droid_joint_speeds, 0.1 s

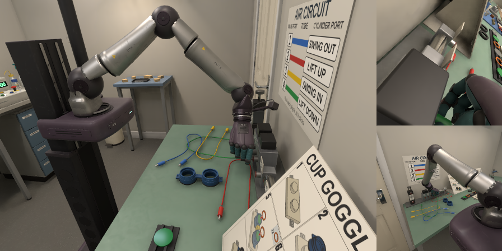R joints -19 60 -16 75 -28 55 119, 627 -23 40, 3 0 -100, 0 -100 0, 1, tips 17 34 106, 19 55 108, 6 45 63, -10 43 56, -22 42 51. Torso joints 757. Base. Camera 585 -603 454, -23 87 -43, 97 22 -7

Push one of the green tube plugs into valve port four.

[0.03, 0.07, 0.01, -0.14, 0.02, 0.06, -0.05, 1.00, 0.000, 0.000, 0.000, 0.000, 0.000, 0.000, 0.000, 0.000, 0.000, 0.000, 0.000, 0.000, 0.000, 0.000, 0.000, 0.000, 0.000, 0.000, 0.00]
